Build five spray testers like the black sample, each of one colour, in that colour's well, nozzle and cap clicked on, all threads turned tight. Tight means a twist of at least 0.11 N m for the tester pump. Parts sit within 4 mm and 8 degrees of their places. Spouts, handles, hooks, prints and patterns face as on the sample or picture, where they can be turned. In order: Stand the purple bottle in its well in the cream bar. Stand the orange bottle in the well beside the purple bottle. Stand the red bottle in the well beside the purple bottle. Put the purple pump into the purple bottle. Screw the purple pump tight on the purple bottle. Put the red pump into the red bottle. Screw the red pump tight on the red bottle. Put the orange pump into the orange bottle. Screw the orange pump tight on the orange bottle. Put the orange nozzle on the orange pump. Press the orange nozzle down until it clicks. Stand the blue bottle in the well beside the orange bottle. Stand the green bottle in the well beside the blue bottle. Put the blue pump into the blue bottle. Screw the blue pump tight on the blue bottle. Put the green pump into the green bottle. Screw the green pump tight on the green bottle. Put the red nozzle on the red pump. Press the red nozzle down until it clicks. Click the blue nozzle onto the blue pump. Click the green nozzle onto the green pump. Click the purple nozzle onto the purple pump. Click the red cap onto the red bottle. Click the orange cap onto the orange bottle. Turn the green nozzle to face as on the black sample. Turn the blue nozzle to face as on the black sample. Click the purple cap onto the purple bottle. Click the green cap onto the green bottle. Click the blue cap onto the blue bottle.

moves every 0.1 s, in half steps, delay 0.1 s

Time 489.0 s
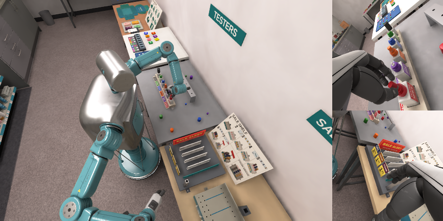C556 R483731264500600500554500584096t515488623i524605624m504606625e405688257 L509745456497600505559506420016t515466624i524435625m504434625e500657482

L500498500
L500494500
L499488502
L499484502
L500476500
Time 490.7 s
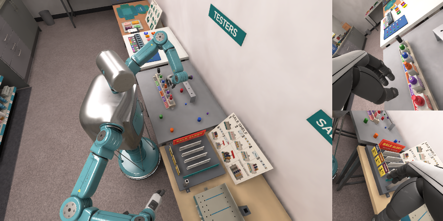C556 R483731264500600500554500584096t515488623i524605624m504606625e405688257 L508718456497600505559506420016t515466624i524435625m504434625e491642486

hold
L504502490495500497500
L507500481487498494500
L510500469479496492500
L514500459474496489500
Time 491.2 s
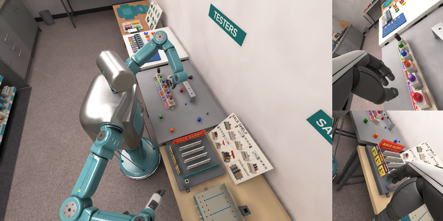C556 R483731264500600500554500584096t515488623i524605624m504606625e405688257 L509718454498600501560502420016t515466624i524435625m504434625e491642487

L518500452472496487500
L520500446471494486500
L521502444469494485500e498510511
L523502444467494484500e499516513
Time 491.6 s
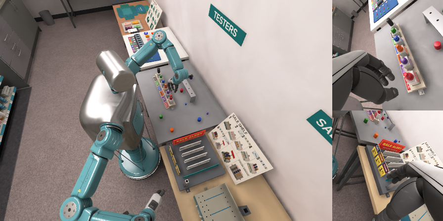C556 R483731264500600500554500584096t515488623i524605624m504606625e405688257 L513718444508598482562481424016t515466624i524435625m504434625e490642488

L523502444466494486500
L525502445468494487500
L525502445469494485500
L526502443469492485500
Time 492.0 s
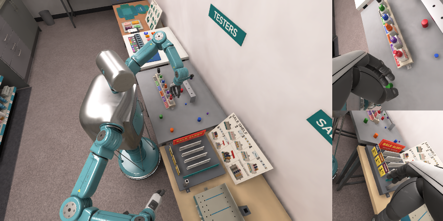C556 R483731264500600500554500584096t515488623i524605624m504606625e405688257 L519718431519590460562457434016t515466624i524435625m504434625e490645490

L525502445469492485500
L527504446467494484500e501506503
L528504447467494484500e501506503
L528502447469494485500e503510502
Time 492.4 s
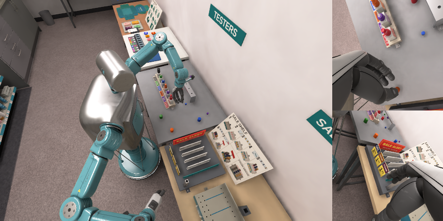C556 R483731264500600500554500584096t515488623i524605624m504606625e405688257 L525718418531576442559437449016t515466624i524435625m504434625e491647490

L529504450469494485500e504506498
L528502451469494485500e504504498
L527494453469492485500
L528484456469492485500
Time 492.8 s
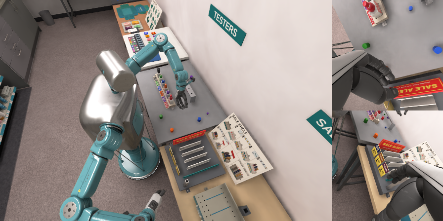C556 R483731264500600500554500584096t515488623i524605624m504606625e405688257 L532718406541557429553421468016t515466624i524435625m504434625e492648490

L528472459469492485500e499500502
L529464461469492485500e497494501
L528460463469494485500e499500502
L527458465469494485500
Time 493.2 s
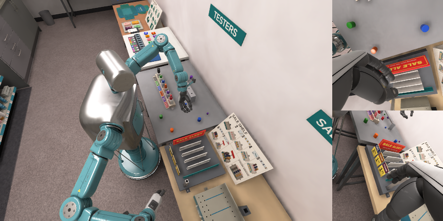C556 R483731264500600500554500584096t515488623i524605624m504606625e405688257 L538712397551535421545411490016t515466624i524435625m504434625e492649490

L526456469467492484500
L526454474469492485500
L524456477474492486500
L519460481477494488500
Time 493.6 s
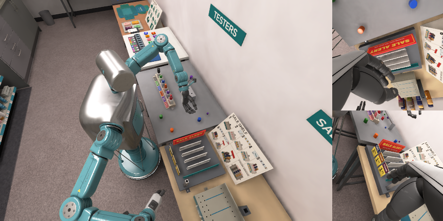C556 R483731264500600500554500584096t515488623i524605624m504606625e405687257 L544701390557510419535407513016t515466624i524435625m504434625e492650490

L513470487482496491500
L510478492487496494500
L505488496493498496500
hold
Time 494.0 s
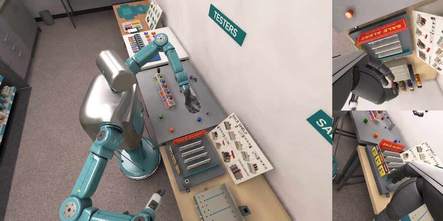C556 R483731264500600500554500584096t515488623i524605624m504606625e405687257 L547694387561495421528408527016t515466624i524435625m504434625e492648489

hold
hold
L502498501499500502500
L501494503495498504500
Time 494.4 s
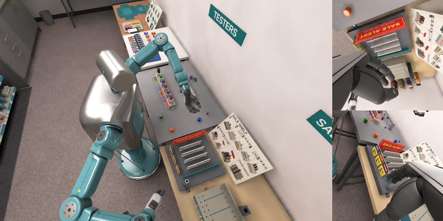C556 R483731264500600500554500584096t515488623i524605624m504606625e405687257 L548693387561494421527408528016t515466624i524435625m504434625e492647489

L500490507491494506500
L500484512486490510500
L502478515482488514500e486496515
L504470519477486518500e483498520
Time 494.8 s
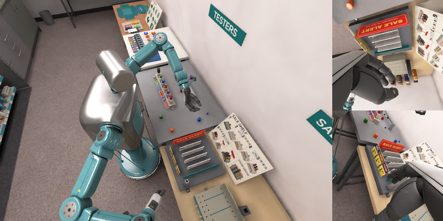C556 R483731264500600500554500584096t515488623i524605624m504606625e405687257 L548691389565491425531412537016t515466624i524435625m504434625e491647491

L506464525471482520500e480502525
L509460531467478522500
L512458538462474526500
L516454546459470528500e470500529
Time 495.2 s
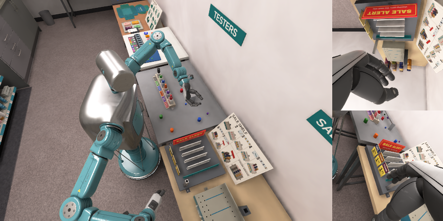C556 R483731264500600500554500584096t515488623i524605624m504606625e405688257 L549684394575488435536425556016t515466624i524435625m504434625e486647496

L519456552456466529500e466498531
L520458562453462530500e464502532
L521460572451460533500e462510535
L522468582450458535500e459512536
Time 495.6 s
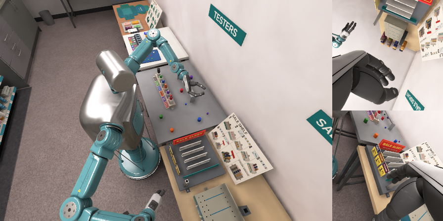C556 R483731264500600500554500584096t515488623i524605624m504606625e405688257 L555673408593489464529461587016t515466624i524435625m504434625e479647502

L520478588449454536500e457512534
L514492594449452539500e456516532
L508506597450452542500e455516531
L499518596451452545500e455522531
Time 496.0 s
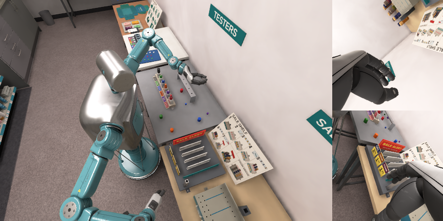C556 R483731264500600500554500584096t515488623i524605624m504606625e405688257 L559670429600509498502502600016t515466624i524435625m504434625e470650510

L489534592452452546500e457524527
L477546585456454548500e455524526
L467558576458458552500e457528523
L455568564462462554500e457532523
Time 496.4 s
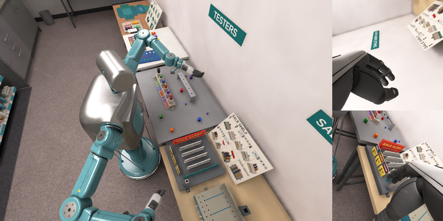C556 R483731264500600500554500584096t515488623i524605624m504606625e405688257 L555680449586546521463529588016t515466624i524435625m504434625e460655516

L444574552466466554500e459534519
L437576541472472553500
L428576528474478552500
L423572518477484552500
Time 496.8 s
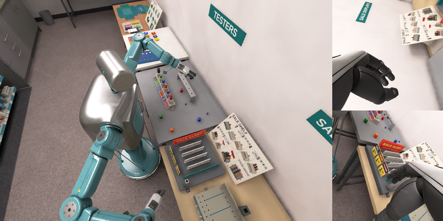C556 R483731264500600500554500584096t515488623i524605624m504606625e405688257 L541697460556579523433528569016t515466624i524435625m504434625e451663520

L422566508478488550500
L424558497480494547500
L427550492482498540500
L434540489485502535500
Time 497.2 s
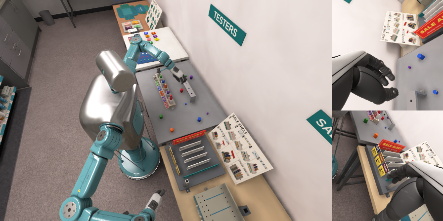C556 R483731264500600500554500584096t515488623i524605624m504606625e405688257 L523711460524596512422512561016t515466624i524435625m504434625e444671522

L442530487488504530500
L452522486490504524500
L464514489491504518500
L476508492494502513500
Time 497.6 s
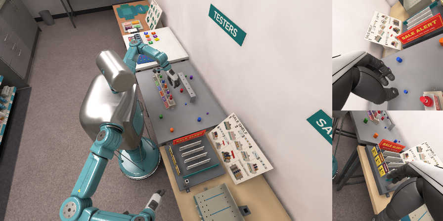C556 R483731264500600500554500584096t515488623i524605624m504606625e405688257 L511717457504600502422502562016t515466624i524435625m504434625e440678522

L489504498
L498502499499500502500
hold
L500500500
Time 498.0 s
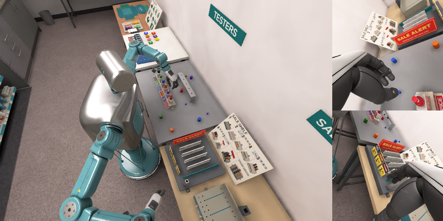C556 R483731264500600500554500584096t515488623i524605624m504606625e405688257 L508718456500600500422500563016t515466624i524435625m504434625e439679522

hold
L499500502500506500500t500509500i500497500m502497500
L498502503500518500500t500514500i500491500m502492500
L497508505500532500500t500513500i500491500m502492500
L498516503500546500500
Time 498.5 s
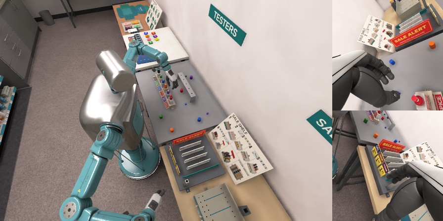C556 R483731264500600500554500584096t515488623i524605624m504606625e405688257 L508718457500600500428500569031t515475624i524430625m506429625e439679522

L499524502500556500500
L499528502500564500500
L499530502500568500500t500501500
L499530502500568500500
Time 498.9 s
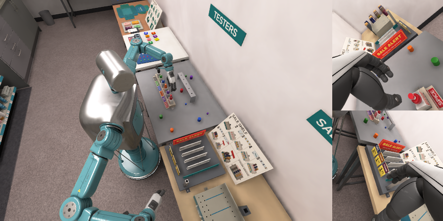C556 R483731264500600500554500584096t515488623i524605624m504606625e405688257 L508724457500600500463500593039t515480624i524426625m506426625e442675522

L499530502500568500500
L500530500498568499500
L500530500498570499500
L500530500500570500500
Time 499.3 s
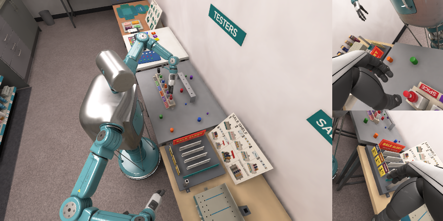C556 R483731264500600500554500584096t515488623i524605624m504606625e405688257 L507730458500600500512500599040t515480624i524426625m506426625e455662519

L500528500500566500500
L501524498500558500500
L500520500501548498500
L500516500501536498500
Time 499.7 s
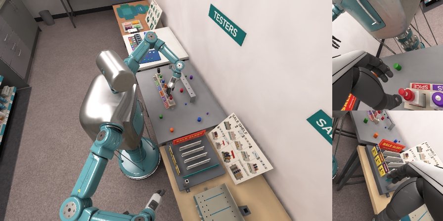C556 R483731264500600500554500584096t515488623i524605624m504606625e405688257 L507735457499600500551501586040t515480624i524426625m506426625e471657512

L500510500500522500500
L500504500500510500500
hold
hold
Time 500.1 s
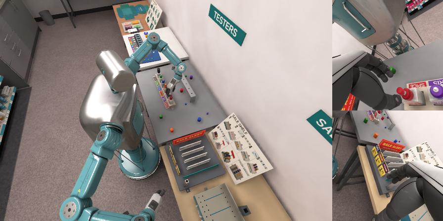C556 R483731264500600500554500584096t515488623i524605624m504606625e405688257 L507738457500600500566500575040t515480624i524426625m506426625e476657508

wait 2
Lt503499501i500497500m500499500
Lt526486499i501481499m500489502
Lt547465487i502459493m500466502
Lt549445470i503442478m499445493
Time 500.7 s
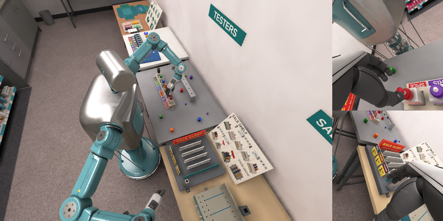C556 R483731264500600500554500584096t515488623i524605624m504606625e405688257 L507737457500600500566500575043t530475625i524415625m506420627e476657508

Lt525436457i501455478m498440480
Lt494445460i500475483m498460481
Lt486466474i500491492m499480487
Lt492487488i500494494m499490491
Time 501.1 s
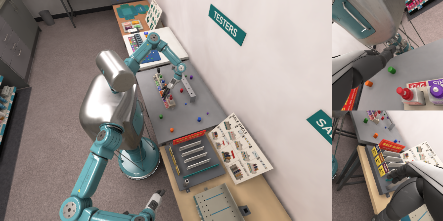C556 R483731264500600500554500584096t515488623i524605624m504606625e405688257 L507737457500600500566500575031t565405580i526362604m505356611e476657508

Lt495495497i501495494m500492492
L500500500500494500500t496499501
L500500500500482500500t496499502
L500498500500468500500t498499500i500499499
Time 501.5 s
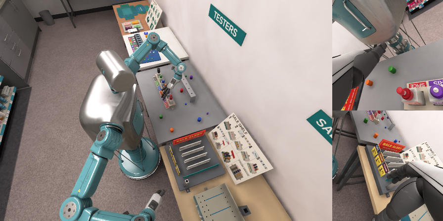C556 R483731264500600500554500584096t515488623i524605624m504606625e405688257 L507737457500600500564500577030t557397574i527357597m504347602e475657509

L499498502500456500500
L499498502500446500500
L500496500498438499500t501500500
L500496500498434499500
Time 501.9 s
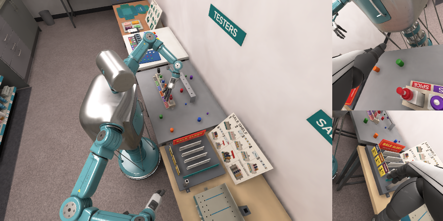C556 R483731264500600500554500584096t515488623i524605624m504606625e405688257 L507737458500600500534500594030t556396574i527356597m505346602e468659513

L500496500500434500500
L500496500500434500500t499500500
L500496500500434500500
L498496499500434500500
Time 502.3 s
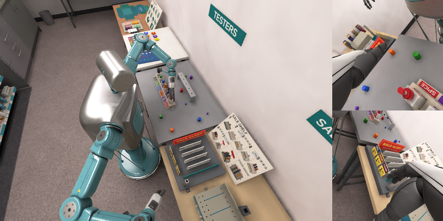C556 R483731264500600500554500584096t515488623i524605624m504606625e405688257 L508736458500600500485500599031t558397574i527356597m505346602e453664520

L498496499500434500500
L500496500500436500500t497499500e446568504
L502496501500442500500t500500501
L500498500499452502500t501500500
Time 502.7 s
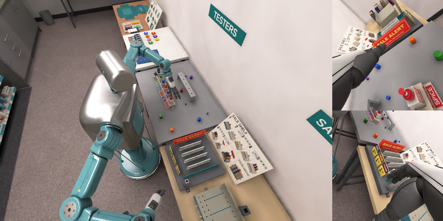C556 R483731264500600500554500584096t515488623i524605624m504606625e405688257 L507735457500600500442500581030t555396574i527356597m505346602e440679522

L500498500500466500500t501500500
L500498500500478500500
hold
hold
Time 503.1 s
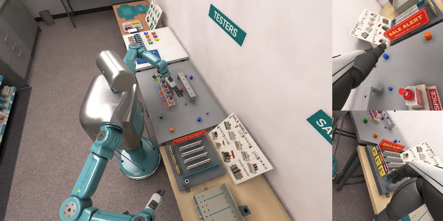C556 R483731264500600500554500584096t515488623i524605624m504606625e405688257 L507735457500600500425500566030t556396574i527356597m505346602e436684522

L502502501500500500500
Lt501501500
L503496495499500497500t501500500
L508490484493500493500t499500500
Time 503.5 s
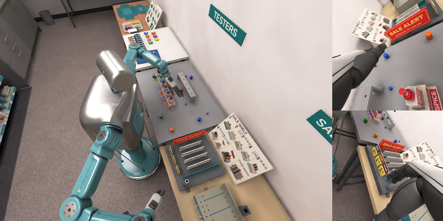C556 R483731264500600500554500584096t515488623i524605624m504606625e405688257 L508735457500600500425501566030t556396574i527356597m505346602e436684522

L514500474487500487500t499500500
L522528464484500480500
L521560466480500476500
L513584480475500472500
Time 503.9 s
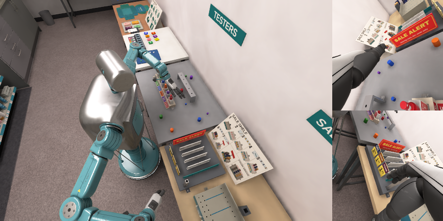C556 R483731264500600500554500584096t515488623i524605624m504606625e405688257 L512738451511599490425515565030t555396574i527356597m505346602e438683522

L502592489475502472500
L497586493478502475500
L498572496482500479500
L498554499486500484500
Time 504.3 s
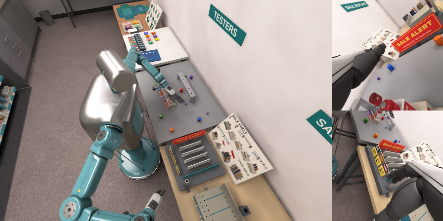C556 R483731264500600500554500584096t515488623i524605624m504606625e405688257 L513756448529592474431539561030t555396574i527356597m505346602e433693520

L499538502492500490500
L499524502496500495500
L500514500
L502510501
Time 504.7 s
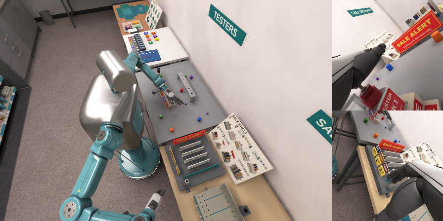C556 R483731264500600500554500584096t515488623i524605624m504606625e405688257 L513763448535588469434547558030t555396574i527356597m505346602e432699518

L500510500
L499512502
L499516502
L499522502
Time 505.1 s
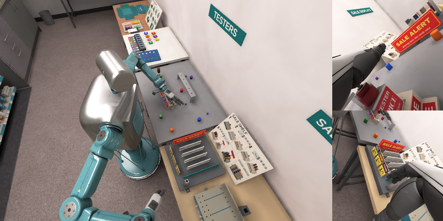C556 R483731264500600500554500584096t515488623i524605624m504606625e405688257 L513765448536588469434547558030t555396574i527356597m505346602e432700517

L497528501
L496534502
L494540501
L494542501
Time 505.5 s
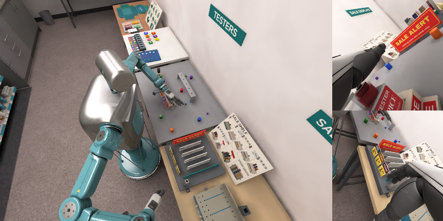C556 R483731264500600500554500584096t515488623i524605624m504606625e405688257 L514765448536588470435547559030t555396574i527356597m505346602e433700517

L493544503
hold
hold
hold
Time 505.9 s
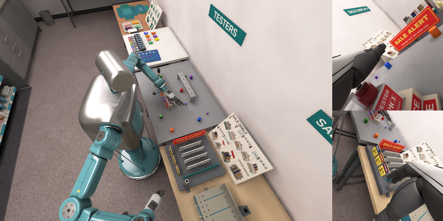C556 R483731264500600500554500584096t515488623i524605624m504606625e405688257 L514765448535589472434545560030t555396574i527356597m505346602e433701517

hold
hold
hold
hold
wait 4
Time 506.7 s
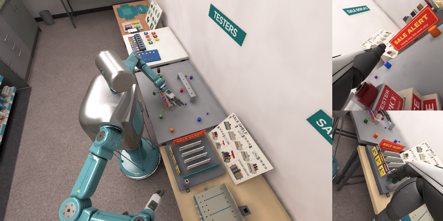C556 R483731264500600500554500584096t515488623i524605624m504606625e405688257 L514765448535589472434545561030t555396574i527356597m505346602e433701517

hold
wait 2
L492538502
L492532502
L492526502
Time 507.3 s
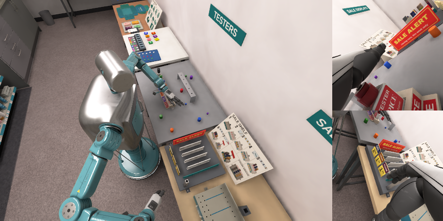C556 R483731264500600500554500584096t515488623i524605624m504606625e405688257 L514765448535590472434544561030t555396574i527356597m505346602e433700517

L493520503
L494518501
L494516501
hold
